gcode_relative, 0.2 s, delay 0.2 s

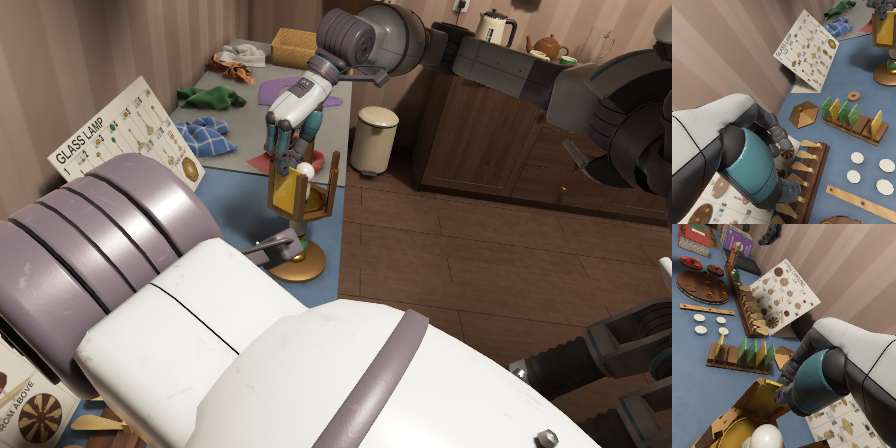R 689 -138 1040, 7 7 -100, 66 75 10, 0, tips 21 49 153, 25 68 155, 9 55 79. L 768 354 1104, -3 1 -100, -71 70 3, 45, tips 22 -26 153, 33 -90 155, 9 -91 155. Base. Camera 618 588 1481, -4 -79 -61, -99 -6 14

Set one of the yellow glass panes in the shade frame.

T1 G91 G1 X0.1 Y0.0 Z-0.7 A0.0 B0.0 C0.0 S0.2
T2 G91 G1 X0.0 Y0.0 Z0.0 A0.0 B0.0 C0.0 S44.4
